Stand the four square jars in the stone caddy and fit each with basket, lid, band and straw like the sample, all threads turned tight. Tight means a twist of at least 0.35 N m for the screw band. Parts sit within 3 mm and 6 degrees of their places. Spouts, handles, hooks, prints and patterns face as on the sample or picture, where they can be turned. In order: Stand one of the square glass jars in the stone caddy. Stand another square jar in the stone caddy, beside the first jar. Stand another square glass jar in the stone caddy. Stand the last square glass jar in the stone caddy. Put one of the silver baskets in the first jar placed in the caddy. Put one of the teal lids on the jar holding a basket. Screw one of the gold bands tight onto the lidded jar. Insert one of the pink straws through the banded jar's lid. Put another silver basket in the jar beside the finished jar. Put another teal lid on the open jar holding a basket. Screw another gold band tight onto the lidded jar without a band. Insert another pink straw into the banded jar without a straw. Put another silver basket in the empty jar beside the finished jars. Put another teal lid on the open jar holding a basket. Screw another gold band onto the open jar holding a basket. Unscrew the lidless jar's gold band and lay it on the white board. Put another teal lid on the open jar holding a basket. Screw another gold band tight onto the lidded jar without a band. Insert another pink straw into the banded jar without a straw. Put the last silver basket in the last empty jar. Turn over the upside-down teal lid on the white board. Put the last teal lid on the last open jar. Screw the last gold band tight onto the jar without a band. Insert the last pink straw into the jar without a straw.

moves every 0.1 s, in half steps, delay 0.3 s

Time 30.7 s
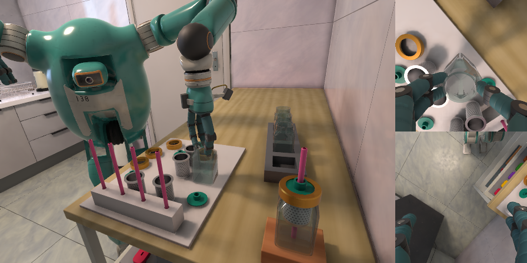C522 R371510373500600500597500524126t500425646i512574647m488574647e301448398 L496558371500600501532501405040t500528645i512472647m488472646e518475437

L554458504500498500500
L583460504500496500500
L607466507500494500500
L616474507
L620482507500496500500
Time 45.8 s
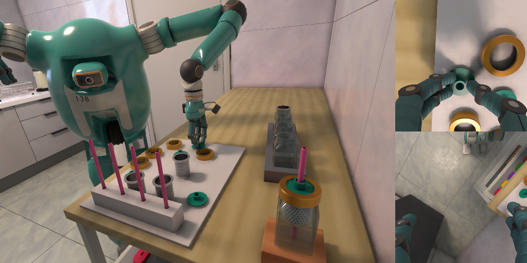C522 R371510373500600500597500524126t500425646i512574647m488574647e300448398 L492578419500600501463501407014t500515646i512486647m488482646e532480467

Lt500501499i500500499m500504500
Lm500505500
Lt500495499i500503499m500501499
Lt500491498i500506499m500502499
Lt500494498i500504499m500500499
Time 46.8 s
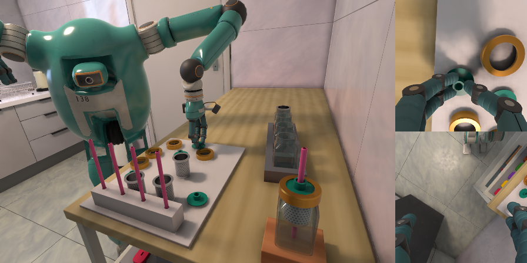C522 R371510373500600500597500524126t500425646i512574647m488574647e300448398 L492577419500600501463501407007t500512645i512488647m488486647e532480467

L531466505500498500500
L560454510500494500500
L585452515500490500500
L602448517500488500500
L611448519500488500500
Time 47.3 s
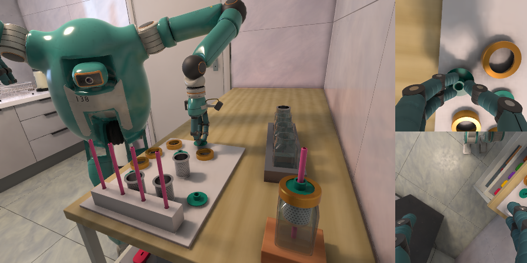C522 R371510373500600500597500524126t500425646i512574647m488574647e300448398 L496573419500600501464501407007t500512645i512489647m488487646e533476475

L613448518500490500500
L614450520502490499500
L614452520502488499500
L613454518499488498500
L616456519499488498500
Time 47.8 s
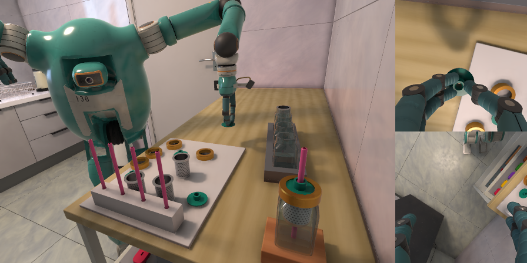C522 R371510373500600500597500524126t500425646i512574647m488574647e300448398 L524559424499600500474500404007t500512645i512489647m488487646e531470493

L614462520500488500500
L605474518500490500500
L593488514501492497500m500503499
L566508510501494497500
L540522506t500495498i500505498
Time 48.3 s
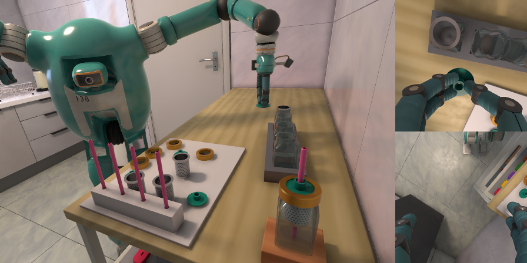C522 R371510373500600500597500524126t500425646i512574647m488574647e300448398 L555547429498600500485500401007t500512645i512489647m488487646e531469496

L518518503
L504506501
hold
hold
L500506500
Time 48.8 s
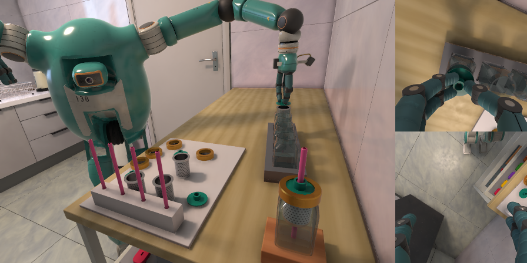C522 R371510373500600500597500524126t500425646i512574647m488574647e300448398 L568550431499600500488500401007t500512645i512489646m488487646e531471493

L499512498
L499512498
L500510500
L500508500
hold
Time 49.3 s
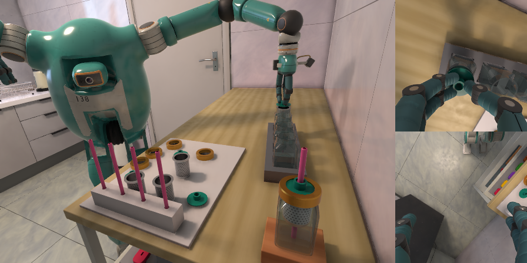C522 R371510373500600500597500524126t500425646i512574647m488574647e300448398 L567551431499600500488500401007t500512645i512489646m488487646e532471492

hold
L500500500
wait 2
L500500500500498500500t500498499i500503499m500501500
Lt500501500i500501500m500501500
Lt500501500i500498500m500499500
L498496501t500502500i500497500m500497500
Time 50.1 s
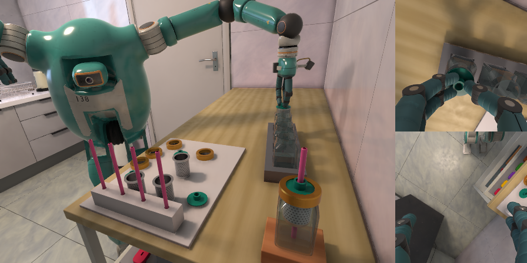C522 R371510373500600500597500524126t500425646i512574647m488574647e300448398 L567552431499600500488500401007t500512645i512489646m488487646e532472492

L496480499t500503500i500496500m500495500
L484462497t500509500i500491500m500491500
L451464491500490500500t500516500i500484500m500484500
L417478485500480500500t500522500i500478500m500478500
L395498482500474500500t500522500i500477500m500478500
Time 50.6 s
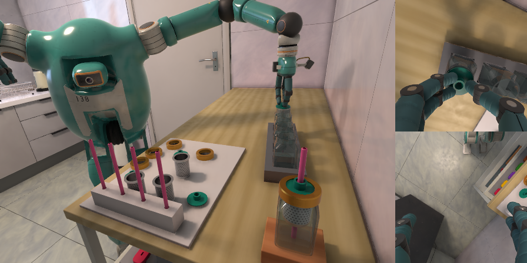C522 R371510373500600500597500524126t500425646i512574647m488574647e300448398 L567550431500600500489500401014t500516646i512485647m488483646e531471493

L384512481500470500500m500486500
L382522480501468502500
L383526477499468503500
L384528479499468503500i500499500
L382530480500466500500
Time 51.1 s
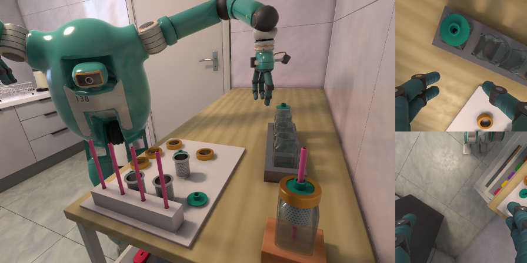C522 R371510373500600500597500524126t500425646i512574647m488574647e300448398 L542547427501600501510501400067t500542646i512458647m488458647e530469497

L384532479500466500500
L384532479501466502500
L384532481501466502500
L384532479500468500500e501518413
L386532478498468501500e494522405
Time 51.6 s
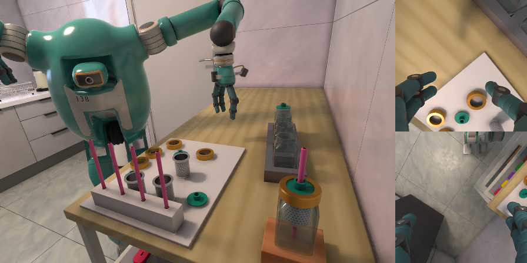C522 R371510373500600500597500524126t500425646i512574647m488574647e300448398 L511555421501600501539500408070t500544646i512457647m488457647e532473486

L386532478499466503500e486528397
L384536481501466502500
L388534480500468500500
L398536483500470500500
L413532484499474503500
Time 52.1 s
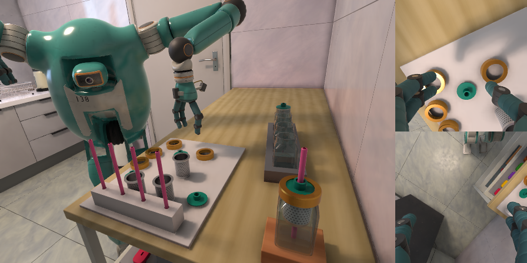C522 R371510373500600500597500523126t500425646i512574647m488574647e300447398 L480564416501600501564500424070t500544646i512457647m488457647e530480459

L436526489499482503500e465530438
L458522493500490500500e473520456
L478514497e484512478
hold
hold
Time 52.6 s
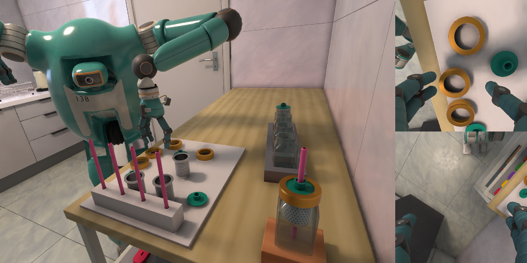C522 R371510373500600500597500524126t500425646i512574647m488574647e300448398 L457573412501600501579500439070t500544646i512457647m488457647e521491438

hold
L501514497t500496500i500504500m500504500
L501528497t500495500i500505500m500505500
L500526500i500505500m500505500
L500516500t500495500i500505500m500505500
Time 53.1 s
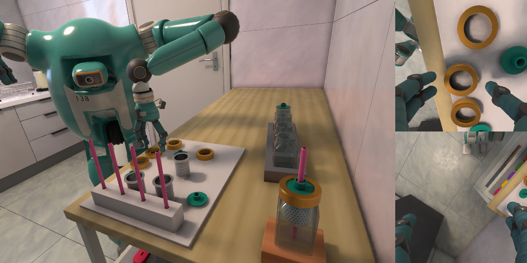C522 R371510373500600500597500524126t500425646i512574647m488574647e301447398 L455574411501600500580500440070t500544646i512457647m488457647e520492437

Lt500495500i500505500m500505500
Lt500495500i500505500m500505500
L500500500t500495500i500505500m500505500
Lt500495500i500505500m500505500
Lt500499500i500501500m500501500
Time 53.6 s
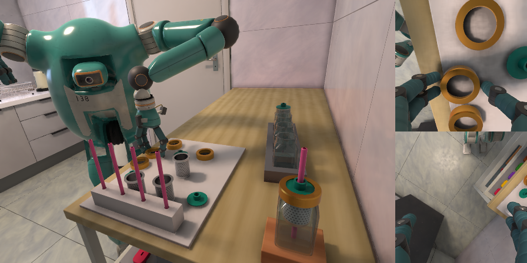C522 R371510373500600500597500524126t500425646i512574647m488574647e301447398 L455579411501600501580500440055t500536646i512464647m488464647e519494437

Lt500489497i500508498m500508498
Lt500478493i500515496m500516496
Lt500471490i500521494m500522494
L501496502500498500500t500473491
L507480502500494500500t500473491i500522494m500522494
L520462504500488500500
